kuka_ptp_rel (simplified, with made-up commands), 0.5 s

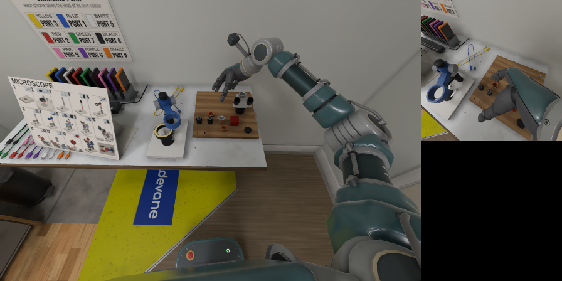R joints 68 41 -57 81 83 -70 43, 633 -94 218, -28 54 -79, 96 9 -27, 93, tips 15 -7 124, 24 101 126, 6 101 125, -10 40 66, -21 39 59. Torso joints 668. Base. Head -6 55. Camera 124 -9 621, 58 -6 -82, -10 -99 0

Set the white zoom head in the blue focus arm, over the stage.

PTP_REL {A1 6.07, A2 -1.60, A3 -10.30, A4 -9.84, A5 -21.02, A6 3.23, A7 -4.64}
GRIP(93.0)
SET_torso({t1 -1.5})
